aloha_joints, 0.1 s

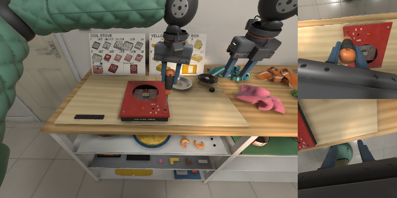R joints 128 69 -102 134 108 -94 65, 528 -301 264, 14 0 -99, 0 -100 0, 50. L joints 108 24 -84 121 112 -93 -99, 517 -71 246, -3 1 -100, 31 95 0, 33. Torso joints 589. Base. Camera 146 -3 476, 75 1 -66, 2 -100 0
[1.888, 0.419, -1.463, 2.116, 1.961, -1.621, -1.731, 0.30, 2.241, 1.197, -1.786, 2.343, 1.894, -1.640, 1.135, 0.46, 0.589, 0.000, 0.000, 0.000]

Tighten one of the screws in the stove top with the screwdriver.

[1.945, 0.431, -1.518, 2.117, 1.990, -1.560, -1.258, 0.21, 2.242, 1.197, -1.786, 2.342, 1.894, -1.641, 1.134, 0.46, 0.588, 0.000, 0.000, 0.000]
